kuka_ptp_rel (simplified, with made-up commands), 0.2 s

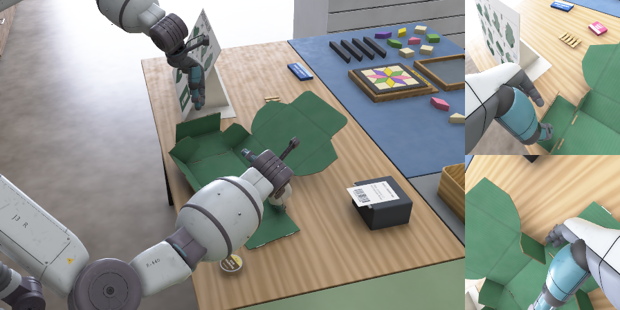R joints 55 40 -40 85 80 -65 95, 770 -140 91, -1 96 -29, 43 -26 -87, 119, tips 22 -24 146, 30 140 147, 6 140 149. L joints 116 43 -114 107 70 -76 134, 709 175 178, 1 -34 -94, -46 -83 30, 23, tips 21 -28 153, 22 -88 155, 9 -54 93. Torso joints 522. Base. Camera 302 -1141 941, 29 76 -58, 92 -38 -4

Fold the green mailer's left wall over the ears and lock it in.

R: PTP_REL {A1 -0.02, A2 0.02, A3 0.04, A4 -0.04, A5 0.08, A6 0.00, A7 -0.09}
L: PTP_REL {A1 -1.20, A2 -1.26, A3 -0.15, A4 2.42, A5 -3.11, A6 1.03, A7 -0.63}
L: GRIP(27.6)
L: SET_thumb({thumb_x 0.1, thumb_y 4.7, thumb_z 0.0})
L: SET_index({index_x -0.1, index_y -4.3, index_z 0.6})
